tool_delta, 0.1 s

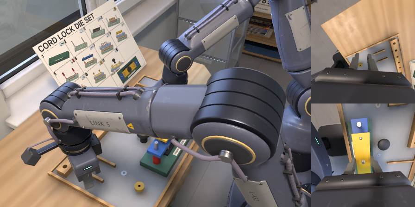R 48 625 616, -1 100 -1, -87 0 49, 43. L -159 579 388, 0 100 0, -51 -1 86, 25. Base. Camera 740, 0 67 74, 100 0 0

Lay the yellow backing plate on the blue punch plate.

R498500502500499500490 L500500500 B500500500
